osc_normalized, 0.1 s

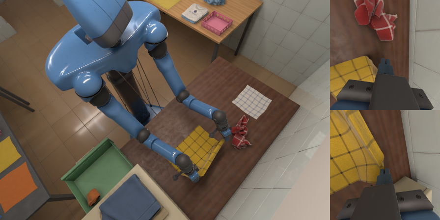R 713 -130 134, 47 0 -88, 87 -14 47, 2. L 693 191 135, 47 0 -88, 83 -34 44, 2. Base. Camera 686 -232 1232, -35 24 -90, 70 71 -8

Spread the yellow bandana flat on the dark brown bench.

[0.000, 0.000, -0.053, 0.000, 0.000, 0.000, 1.00, 0.001, -0.001, -0.050, 0.000, 0.000, 0.000, 1.00, 0.000, 0.000, 0.000]
